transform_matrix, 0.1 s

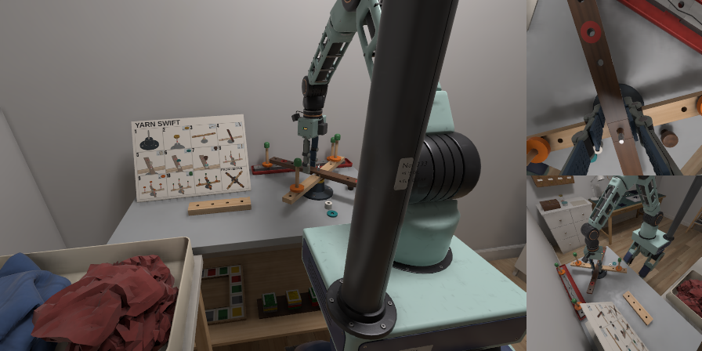R 541 12 100, 0 0 -100, 70 -72 0, 33. Base. Camera -299 287 487, 89 -11 -44, -14 -99 -3
matrix: 0.719 0.695 0.004 0.541 0.695 -0.719 0.005 0.012 0.006 -0.001 -1.000 0.100; gripper: 0.033
base: 0.000 0.000 0.000

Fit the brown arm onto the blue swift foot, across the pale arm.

matrix: 0.719 0.695 0.003 0.541 0.695 -0.719 0.004 0.012 0.004 -0.001 -1.000 0.096; gripper: 0.000
